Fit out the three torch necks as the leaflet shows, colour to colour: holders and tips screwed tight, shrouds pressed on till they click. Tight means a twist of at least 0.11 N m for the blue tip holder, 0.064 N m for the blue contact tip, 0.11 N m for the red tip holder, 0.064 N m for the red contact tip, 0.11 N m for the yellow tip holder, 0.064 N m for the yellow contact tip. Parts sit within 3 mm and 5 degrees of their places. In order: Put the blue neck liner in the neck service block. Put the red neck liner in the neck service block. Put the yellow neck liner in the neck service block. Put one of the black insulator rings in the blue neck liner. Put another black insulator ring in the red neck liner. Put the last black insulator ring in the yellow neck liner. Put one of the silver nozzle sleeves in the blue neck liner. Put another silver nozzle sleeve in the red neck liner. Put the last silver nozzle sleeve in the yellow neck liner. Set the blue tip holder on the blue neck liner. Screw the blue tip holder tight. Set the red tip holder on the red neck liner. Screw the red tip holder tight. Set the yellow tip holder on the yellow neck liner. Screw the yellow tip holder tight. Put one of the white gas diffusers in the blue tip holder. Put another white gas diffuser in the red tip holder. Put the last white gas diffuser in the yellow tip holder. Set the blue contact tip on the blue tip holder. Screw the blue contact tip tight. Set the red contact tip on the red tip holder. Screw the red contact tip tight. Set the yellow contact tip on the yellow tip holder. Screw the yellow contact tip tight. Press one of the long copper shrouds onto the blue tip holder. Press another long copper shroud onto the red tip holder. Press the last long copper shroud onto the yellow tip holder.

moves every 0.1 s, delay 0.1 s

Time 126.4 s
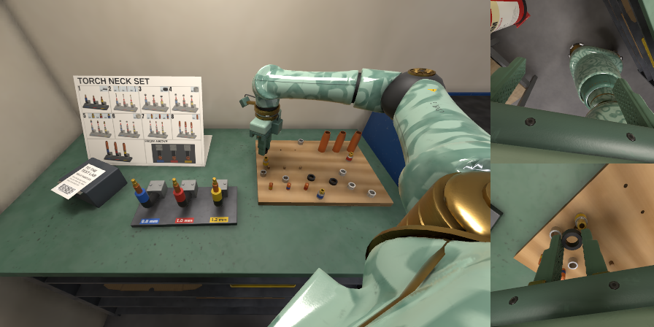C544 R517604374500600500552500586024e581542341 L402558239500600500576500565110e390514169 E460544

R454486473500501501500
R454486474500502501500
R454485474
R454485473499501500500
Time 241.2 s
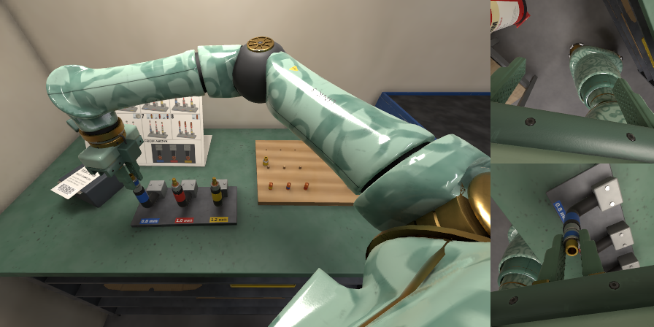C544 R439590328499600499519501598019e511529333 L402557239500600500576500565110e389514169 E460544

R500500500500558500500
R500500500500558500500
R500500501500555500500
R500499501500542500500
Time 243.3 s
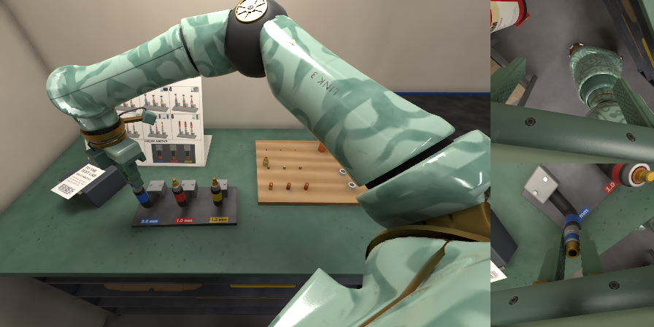C544 R438591328499600499585501447021e509517329 L402558239500600500576500565110e390515169 E460544

hold
R501499500
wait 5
R500499499
hold
hold
R500500500
hold
R500498500
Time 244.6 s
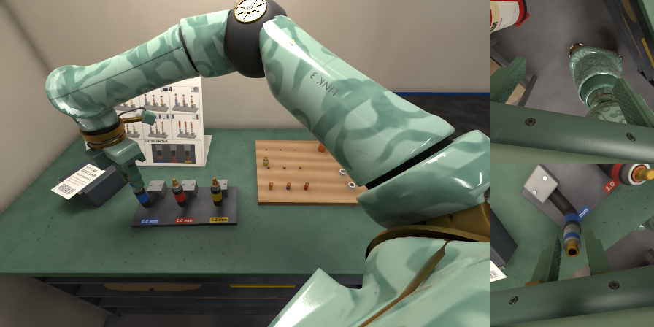C544 R438591328499600499585500447030e509517328 L402557239500600500576500565110e389515169 E460544

R500492499
R501485499
R505476501
R511471503
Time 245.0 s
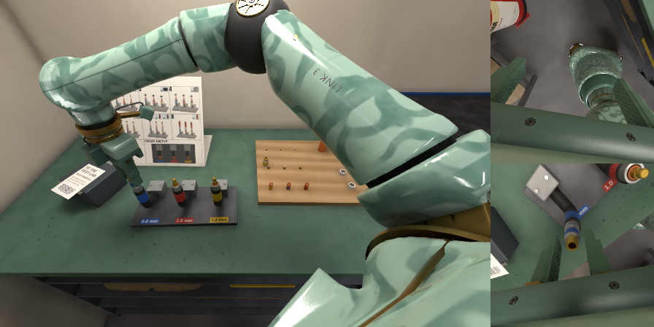C544 R438586328499600499585501447030e510516328 L402558239500600500576500565110e390515169 E460544

R528481509500498500500
R544497515500496500500
R553508518500492499500
R555510519500489499500
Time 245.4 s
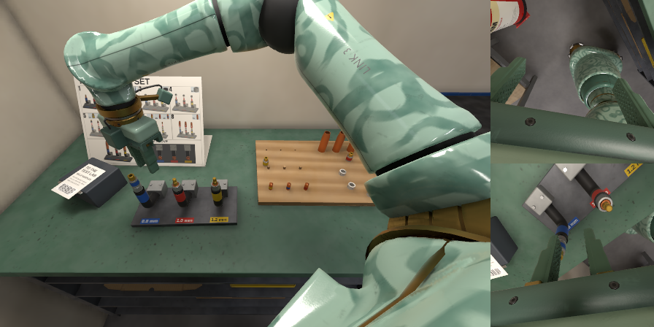C544 R451581333498600499587501451030e521510332 L402558239500600500576500565110e390515169 E460544

R555511518499487499500
R555510518499487499503
R555511518500487499500
R555511518500487499500
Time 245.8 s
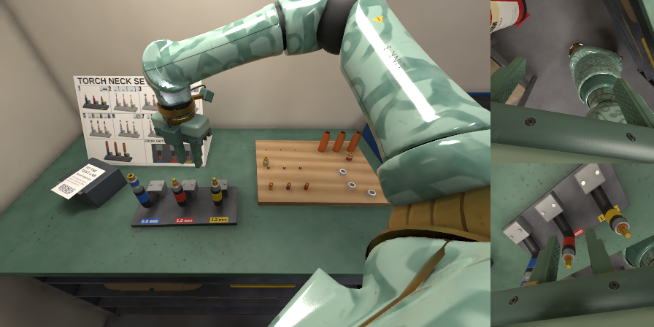C544 R474585341499600499595501467033e542513340 L402558239500600500576500565110e390515169 E460544

R555511518500487499500
R555511518500487499500
R555511518500487499500
R555511518499487499500
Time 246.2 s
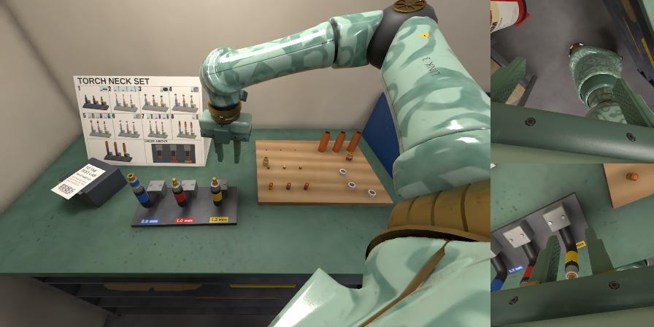C544 R496590349499600500599501486033e565519342 L402557239500600500576500565110e389515169 E460544

R555511518499487499500
R554511518500487499500
R554511518500487499500
R555512518500486499500
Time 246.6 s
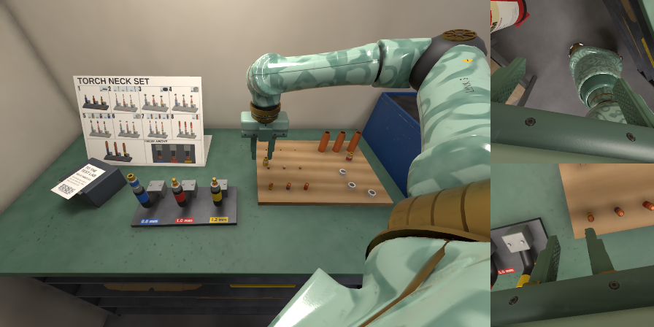C544 R518594357499600499600501504033e585528338 L402557239500600500576500565110e389515169 E460544

R555511518500487499500
R555511519500487499500
R555511519500487499500
R555512519500487499500
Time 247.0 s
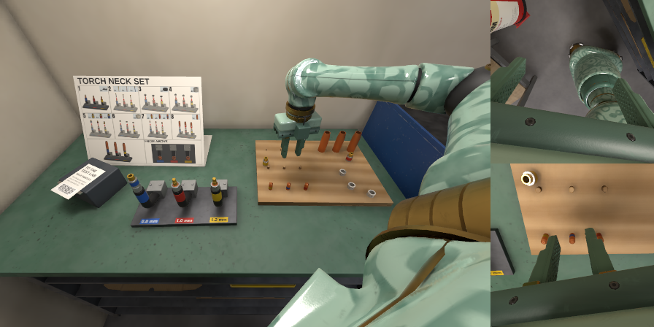C544 R540599364499600499597501523033e602537329 L402557239500600500576500565110e389515169 E460544

R555511518500487499500
R555510518501487499500
R555511518501487499500
R554511519500488499500e511511485
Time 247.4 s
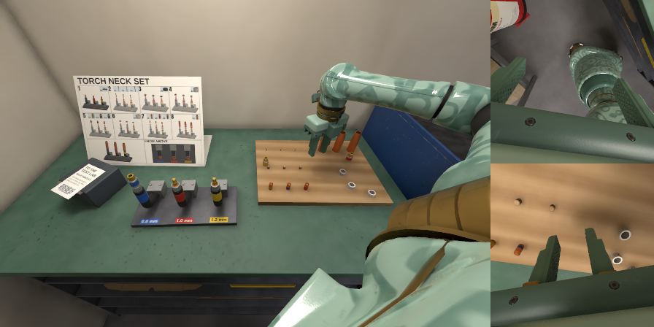C544 R563603372499600500591501541033e611543320 L402557239500600500576500565110e389515169 E460544

R555511519500491499500e508510489
R553511518e505507493
R550510516e503504496
R544510514e501502499
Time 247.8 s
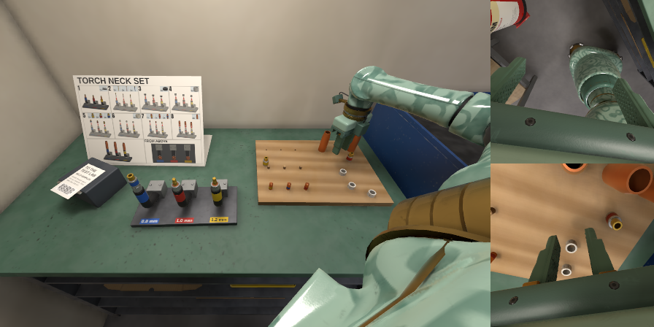C544 R585607380499600500587501550033e615546315 L402557239500600500576500565110e389514169 E460544

R532509511500500499500e499502500
R520508507e499499501
R510504504e499499501
hold
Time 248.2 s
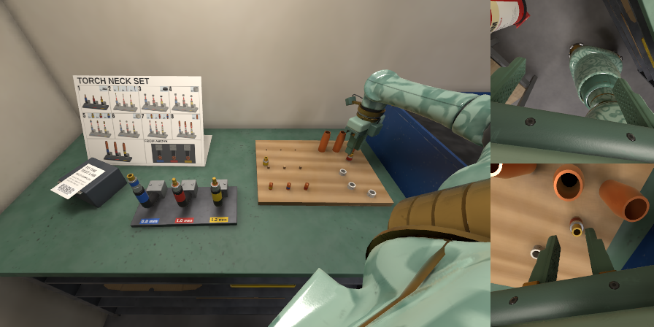C544 R596611384500600500587500550033e615547315 L402557239500600500576500565110e389514169 E460544

hold
hold
R501502500
R501506501
R501511501
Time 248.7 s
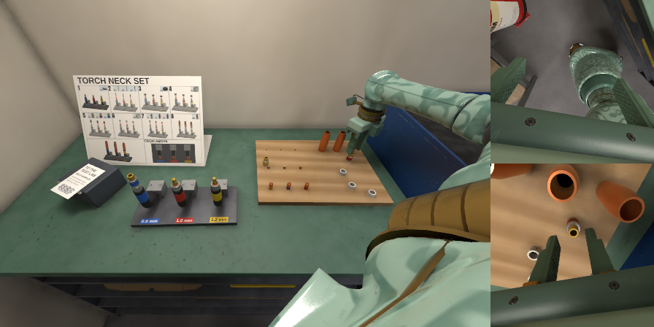C544 R597611385500600500587500550033e615547315 L402557239500600500576500565110e390514169 E460544

R500514501
R500516501e497495505
R501516500e497494505
R500512499e498496503
